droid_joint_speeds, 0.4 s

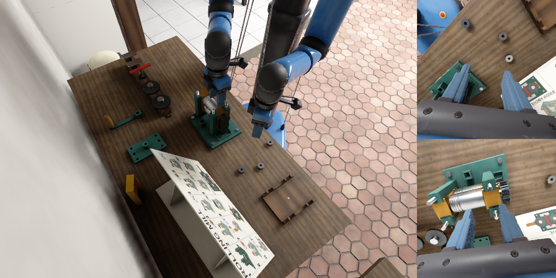R joints -35 14 99 0 -112 56, 433 34 200, 1 1 -100, 36 93 1, 41. L joints 0 3 112 0 -114 -70, 441 215 191, 1 0 -100, 94 34 0, 53. Torso joints 833. Base. Camera 909 389 880, -41 -34 -85, -62 78 -1

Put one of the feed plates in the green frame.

[0.47, -0.32, 0.39, 0.00, -0.06, 0.19, 0.02, 0.01, 0.00, 0.00, 0.00, 0.00, -0.01, 0.44, 0.000, 0.000, 0.000, 0.000]
